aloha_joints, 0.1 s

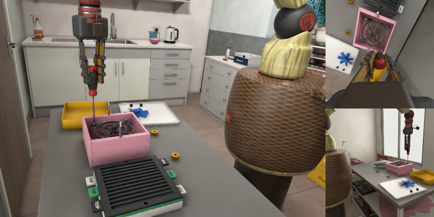R joints -10 31 25 71 0 53 -123, 706 127 238, 0 0 -100, 72 69 0, 29. Torso joints 366. Camera 510 848 434, -4 -93 -37, -100 2 7
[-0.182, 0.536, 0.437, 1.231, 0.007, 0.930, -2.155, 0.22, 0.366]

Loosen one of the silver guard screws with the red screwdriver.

[-0.179, 0.534, 0.441, 1.234, 0.011, 0.921, -2.683, 0.16, 0.366]
